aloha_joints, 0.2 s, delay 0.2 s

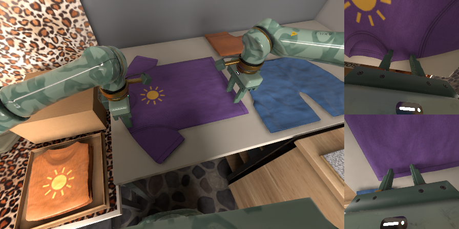R joints 97 54 -98 102 -123 95 -77, 507 -282 143, 1 1 -100, 99 12 1, 45. L joints 77 28 -74 106 114 -123 33, 461 95 139, -1 0 -100, -99 -11 1, 45. Torso joints 262. Base. Head -8 56. Camera 169 -10 564, 55 -8 -83, -14 -99 0
[1.347, 0.485, -1.300, 1.851, 1.988, -2.151, 0.576, 0.41, 1.701, 0.942, -1.709, 1.777, -2.143, 1.652, -1.347, 0.41, 0.262, 0.000, 0.000, 0.000, -0.141, 0.978]

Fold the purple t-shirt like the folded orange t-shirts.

[1.335, 0.485, -1.300, 1.848, 1.972, -2.144, 0.568, 0.41, 1.690, 0.938, -1.710, 1.770, -2.145, 1.641, -1.345, 0.41, 0.262, 0.000, 0.000, 0.000, -0.142, 0.978]
